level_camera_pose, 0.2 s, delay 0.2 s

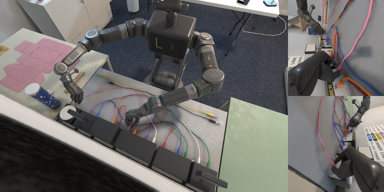R -463 749 386, -24 81 -53, 92 0 -40, 1, tips 15 36 124, 16 60 125, 7 44 65, -10 43 58, -22 41 53. L -106 750 224, -29 74 -61, 90 0 -43, 1, tips 16 -36 124, 16 -59 125, 7 -45 63, -10 -43 56, -22 -42 51. Base. Camera 789, -3 87 49, 100 3 0
R384687347476581447592500460001t500500500i500500500m500500500r500500500l500500500 L474687306471574439590500457001t500500500i500500500m500500500r500500500l500500500 B500500500

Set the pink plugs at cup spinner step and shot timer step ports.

R383687345476581447592500460000t501511497i502489496m499501499r500500498l501501499 L473687304471574439590500457000t503476490i504525489r500499500
